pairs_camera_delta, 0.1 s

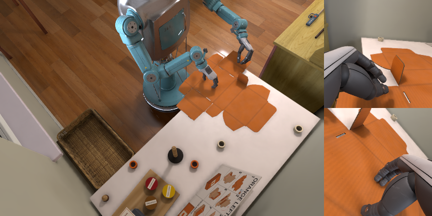R 288 -158 1380, 9 44 89, 70 61 -37, 55, tips 15 12 124, 21 82 125, 4 81 125. L 475 -281 1369, -34 89 31, -78 -46 44, 4, tips 15 -37 125, 21 -56 126, 4 -56 126. Base. Camera 2021, -11 -43 -90

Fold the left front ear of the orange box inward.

R: position x=-2 y=+4 z=+9 rotation rx=+0.6 ry=-1.4 rz=+0.4 grip=-3 thumb thumb_x=-1 thumb_y=+3 thumb_z=+0 index index_x=+1 index_y=+0 index_z=+0 middle middle_x=+0 middle_y=+0 middle_z=+0 | L: position x=-32 y=-41 z=+38 rotation rx=-1.7 ry=-2.1 rz=+1.2 grip=-1 thumb thumb_x=+0 thumb_y=-1 thumb_z=-1 index index_x=+0 index_y=-1 index_z=+0 middle middle_x=-1 middle_y=+0 middle_z=-1 | base forward=+0 left=+0 turn_left=+0.0
